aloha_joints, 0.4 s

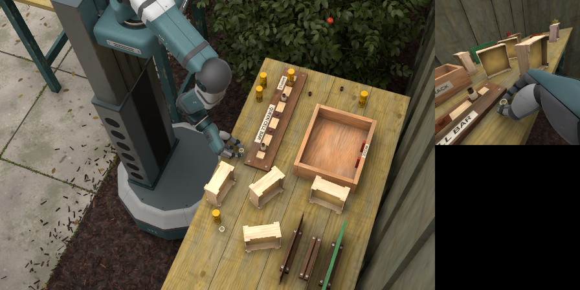R joints 23 105 109 -96 67, 405 -108 16, 77 27 -58, 33 -94 0, 5, tips 15 33 124, 15 62 125, 7 44 69. Torso joints 940. Camera 800 -906 1662, -25 42 -87, 92 39 -8
[0.407, 1.832, 1.901, -1.683, 1.172, 0.05, 0.015, 0.033, 0.124, 0.015, 0.062, 0.125, 0.007, 0.044, 0.069, 0.940]

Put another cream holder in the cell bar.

[0.392, 1.782, 1.960, -1.692, 1.171, 0.00, 0.015, 0.036, 0.123, 0.016, 0.059, 0.124, 0.007, 0.043, 0.069, 0.940]
